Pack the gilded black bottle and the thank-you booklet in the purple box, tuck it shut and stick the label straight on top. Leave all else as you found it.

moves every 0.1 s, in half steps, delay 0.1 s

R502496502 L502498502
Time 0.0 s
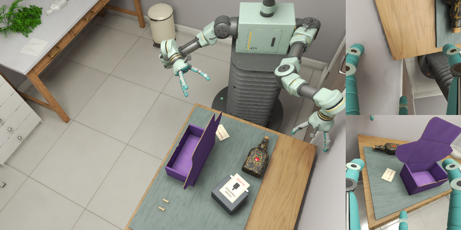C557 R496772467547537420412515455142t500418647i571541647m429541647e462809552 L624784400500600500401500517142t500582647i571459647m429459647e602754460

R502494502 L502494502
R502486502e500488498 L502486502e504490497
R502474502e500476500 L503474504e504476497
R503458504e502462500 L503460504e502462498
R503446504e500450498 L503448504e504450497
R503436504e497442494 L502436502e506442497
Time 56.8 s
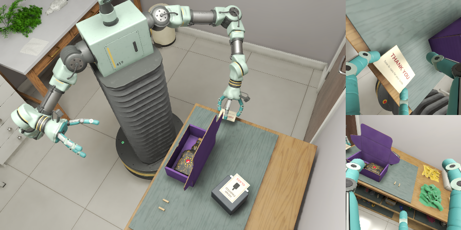C557 R394725372588537470463515408142t500418647i571541647m429541647e312762415 L537806451481584449472446421093t500554647i548474647m452473647e546733549

L439446513509468501500i486501499
L430446496509466501500m514502499
L424446478509462501500m515502499
L421448465507460500500i485502499
L419450452505456499500
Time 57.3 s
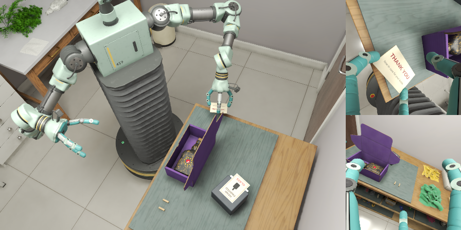C557 R394725372588537470463515408142t500418647i571541647m429541647e313762415 L523795452493588452493452413093t500554647i548473647m452473647e547733545

L418456442507456497500e507538367
L421462434507456497500m516502499e501534342
L425468427504456498500i484502498m516502498e490522329
L428472422502456497500e485488321
L432476420502456497500e478444314
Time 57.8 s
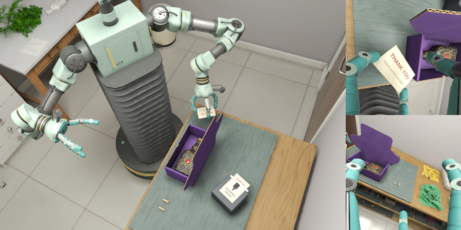C557 R394725372588537470463515408142t500418647i571541647m429541647e312762414 L508788440508589456518455413093t500554647i548473647m452473647e547739520

L437480418500458496500m517502498e465416316
L441486416500456496500i483502499e450416326
L444492411498456496500e434438342
L446496407496456495500e419458354
L449502407494456494500i482502499m517502499e414470372
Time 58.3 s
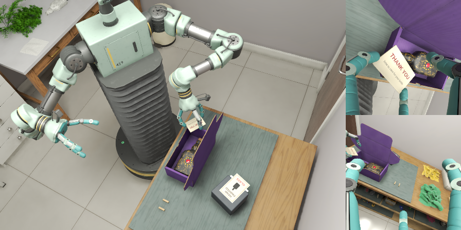C557 R394725372588537470463515408142t500418647i571541647m429541647e312762414 L494784419526589462546454424093t500554647i548473646m452473646e536724476

L452506404494458494500m518502499e406466381
L460512404492458493500e400462391
L465520402492458493500i481502499e393460399
L474526407491458492500e392474415
L483530415490462494500m519502499e399488428
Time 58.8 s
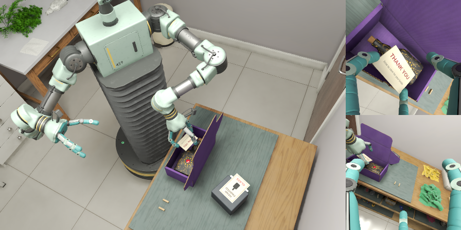C557 R394725372588537470463515408142t500418647i571541647m429541647e312762414 L485787397542585469565448445093t500554647i548473646m452473646e513716452

L494526436490470494500e422500451
L501524456493480496500i480503499e442500465
Re501500498 L502514480497490498500
Lm520503499
Li480504498
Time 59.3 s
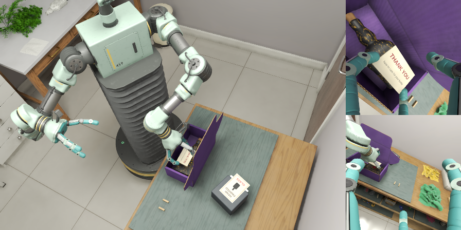C557 R394725372588537470463515408142t500418647i571541647m429541647e312762414 L484793386551582474572443460093t500554647i548472647m452472646e502715445

hold
Li479504498m521503498
hold
hold
L502496504
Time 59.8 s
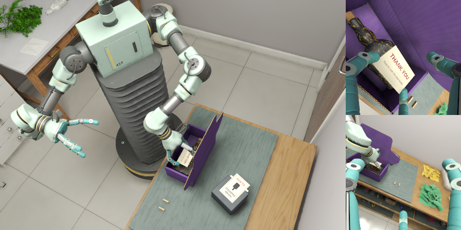C557 R394725372588537470463515408142t500418647i571541647m429541647e312762414 L484793386550582473572443460093t500554647i547473647m452472647e502715445

Lm522504498
hold
Li478504498
hold
Lm523504498
Li478505497
L501500503m523504497
L501506503
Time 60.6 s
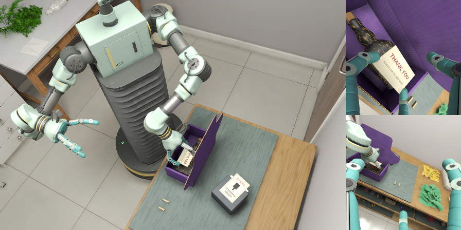C557 R394725372588537470463515408142t500418647i571541647m429541647e312762414 L484793386550582473572443460093t500554647i547473646m452473647e502715445

L501516503i477505497m524505497e488508493
L501526503e489508496
L501534503i477504497
L501536503
L501538503i476504497m524505497
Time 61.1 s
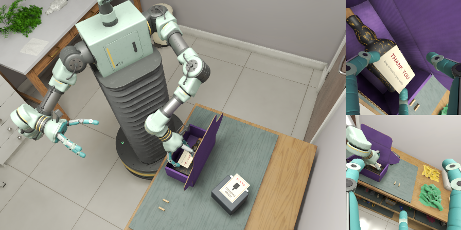C557 R394725372588537470463515408142t500418647i571541647m429541647e312761415 L484798385550582473572443460093t500554647i548474646m452473647e500717444

L500532504
L501520503m525505497
L501512503i476503497
hold
Li475503497
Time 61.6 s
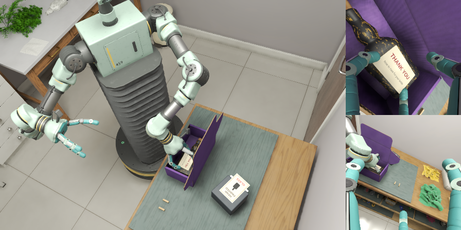C557 R394725372588537470463515408142t500418647i571541647m429541647e313761415 L484804385550582473572443460092t500554647i548474646m453473646e499721444

Lt500507500i482499499m519500499
Lm518499499
Li484498500m517498500
Li484499500m516498500
Li485499500m515497500
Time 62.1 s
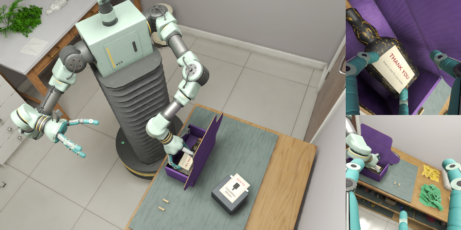C557 R394725372588537470463515408142t500418647i571541647m429541647e313761415 L484803385550582473572443460098t500560647i548471647m453473647e499721444

Li486499500m514497500
Li487499500m513497500
Lm512496500
Li488499500m510496500
Li489499500m509496500
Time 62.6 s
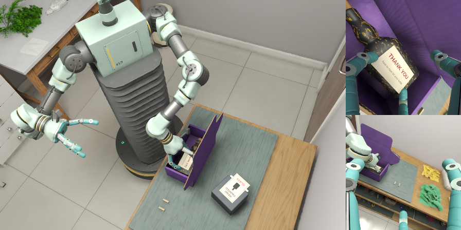C557 R394725372588537470463515408142t500418647i571541647m429541647e313761415 L484803385550582473572443460099t500560647i549470647m453472647e499721444

Li490499500m508495500
Lm507495500
Li491500500m506495500
Li492500500
Li493500500m505495500
Li494500500m504495500
Li495500500m503495500
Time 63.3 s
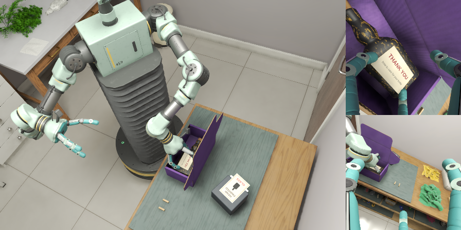C557 R394725372588537470463515408142t500418647i571541647m429541647e313761415 L484803385550582473572443460101t500560647i549469647m452470647e500721444

Lm502495500
Li496500500m501495500
Li497501500m501495500
Lm500495500
Li498501500m499495500
Li499500500
Lm498495501
Li500500499
Li500501500m497495500
